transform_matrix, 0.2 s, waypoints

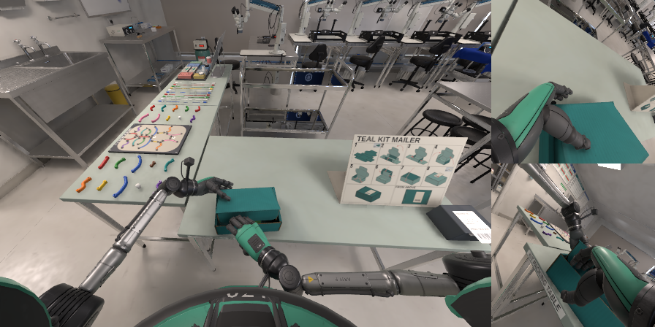R 294 31 859, 43 36 -83, 64 53 56, 57, tips 15 11 124, 21 83 125, 4 83 125, -12 86 122, -27 83 109. L 461 66 876, -21 -90 -38, -88 0 48, 96, tips 16 10 123, 21 -106 124, 4 -106 125, -13 -107 122, -26 -94 106. Base. Head 0 45. Camera 92 0 1426, 69 0 -73, 0 -100 0
right matrix: -0.644 0.635 0.427 0.294 0.765 0.532 0.363 0.031 0.004 0.560 -0.829 0.859; gripper: 0.057; thumb: 0.015 0.011 0.124; index: 0.021 0.083 0.125; middle: 0.004 0.083 0.125; ring: -0.012 0.086 0.122; little: -0.027 0.083 0.109
left matrix: 0.433 -0.877 -0.208 0.461 -0.433 0.000 -0.901 0.066 0.790 0.481 -0.380 0.876; gripper: 0.096; thumb: 0.016 0.010 0.123; index: 0.021 -0.106 0.124; middle: 0.004 -0.106 0.125; ring: -0.013 -0.107 0.122; little: -0.026 -0.094 0.106
base: 0.000 0.000 0.000
head: 0.001 0.787

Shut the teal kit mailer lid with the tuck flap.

right matrix: -0.663 0.622 0.417 0.293 0.749 0.549 0.371 0.034 0.002 0.558 -0.830 0.855; thumb: 0.015 0.010 0.124; middle: 0.004 0.082 0.125; ring: -0.013 0.084 0.122; little: -0.029 0.088 0.109
left matrix: 0.410 -0.891 -0.197 0.456 -0.432 0.001 -0.902 0.066 0.803 0.455 -0.384 0.871; thumb: 0.009 0.007 0.123; index: 0.021 -0.105 0.124; ring: -0.013 -0.106 0.122; little: -0.028 -0.091 0.107
